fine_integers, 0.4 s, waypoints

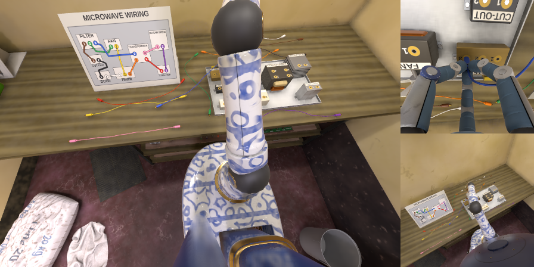R 567 -57 912, 3 8 -100, 44 90 9, 3, tips 0 -9 146, 9 5 146, -7 4 145. Base. Head -7 66. Camera -1 144 1454, 41 -5 -91, -12 -99 0
56734,-5737,91242,7031,30501,1350,262,0,-934,14582,910,517,14571,-702,410,14545,0,0,0,-1205,11494

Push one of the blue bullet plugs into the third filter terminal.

56801,-5707,91044,7024,30497,1349,3035,0,-2375,14684,2077,1178,14673,-2032,1178,14644,-1,7,1,-1205,11488
